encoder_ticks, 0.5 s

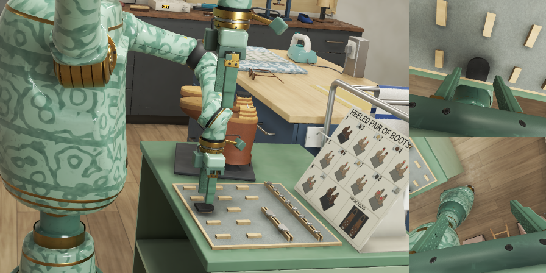R joints 13 130 10 122 164 -100 61, 319 -352 432, 0 0 -100, 0 -100 0, 110. L joints 83 27 -111 112 94 -84 125, 362 97 60, -1 1 -100, 19 -98 -1, 57. Torso joints 368. Base. Camera 160 -1557 702, 11 95 -28, 99 -8 10
2192,3526,2163,3431,3912,907,2740,110,2994,2361,787,3318,3114,1090,3470,57,368,0,0,2048

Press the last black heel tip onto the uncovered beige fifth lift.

2192,3526,2162,3431,3912,907,2740,110,2960,2357,781,3296,3070,1112,3466,57,368,0,0,2048
